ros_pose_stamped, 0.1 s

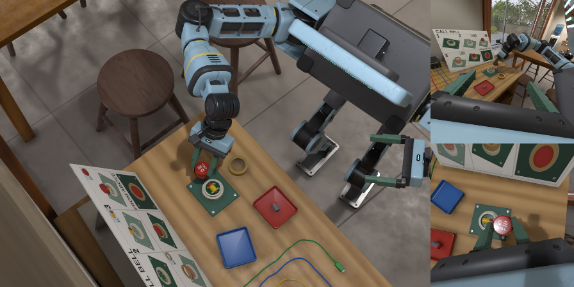R 630 -193 884, 51 9 -86, 20 -98 1, 39. L 395 165 1054, 46 -87 -20, -89 -44 -10, 110. Base. Camera 1127 283 2481, -32 -28 -90, -64 77 -1
right_pose: {position: {x: 0.6297, y: -0.1931, z: 0.8836}, orientation: {x: -0.959, y: -0.097, z: -0.266, w: 0.020}}
right_gripper: {position: 0.0393}
left_pose: {position: {x: 0.3953, y: 0.1652, z: 1.0542}, orientation: {x: 0.639, y: -0.435, z: 0.559, w: 0.299}}
left_gripper: {position: 0.1100}
base: {forward: 0.0000, left: 0.0000, turn_left: 0.000}

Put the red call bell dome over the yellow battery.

right_pose: {position: {x: 0.6388, y: -0.1548, z: 0.8770}, orientation: {x: -0.958, y: -0.097, z: -0.270, w: 0.020}}
right_gripper: {position: 0.0277}
left_pose: {position: {x: 0.3953, y: 0.1651, z: 1.0541}, orientation: {x: 0.639, y: -0.435, z: 0.559, w: 0.299}}
